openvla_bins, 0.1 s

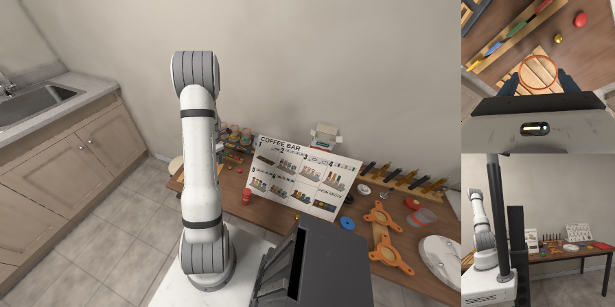R -82 18 892, 0 68 74, 58 60 -55, 80. Base. Head -66 47. Camera 757, 0 -68 -73

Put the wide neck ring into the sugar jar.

142 118 126 128 130 130 163 128 128 128 128 128
